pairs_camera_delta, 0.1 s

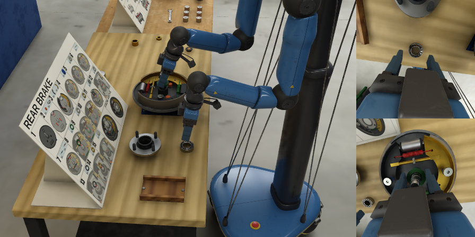R -67 -159 1881, -33 72 62, 8 -63 77, 50. L 31 46 1672, -16 76 63, 8 -63 77, 66. Base. Camera 2038, -1 -78 -63

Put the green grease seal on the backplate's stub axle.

R: position x=+0 y=+5 z=+4 grip=-10 | L: position x=+0 y=+0 z=+0 | base forward=+0 left=+0 turn_left=+0.0
